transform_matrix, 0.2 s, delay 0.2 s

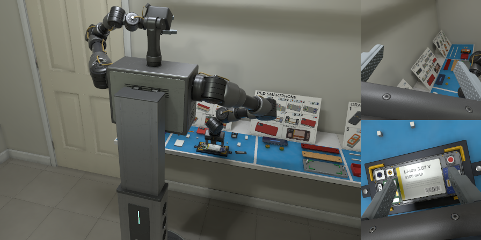R 436 -241 48, 49 1 -87, 2 -100 0, 81. L 406 28 735, 46 -88 -7, -82 -39 -42, 110. Base. Camera -1124 -441 1033, 85 23 -47, 28 -96 3
right matrix: 0.873 0.017 0.488 0.436 0.014 -1.000 0.010 -0.241 0.488 -0.002 -0.873 0.048; gripper: 0.081
left matrix: -0.347 -0.815 0.463 0.406 -0.253 -0.394 -0.884 0.028 0.903 -0.424 -0.070 0.735; gripper: 0.110
base: 0.000 0.000 0.000

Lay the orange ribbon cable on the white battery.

right matrix: 0.873 0.017 0.488 0.443 0.014 -1.000 0.009 -0.233 0.488 -0.001 -0.873 0.065; gripper: 0.107
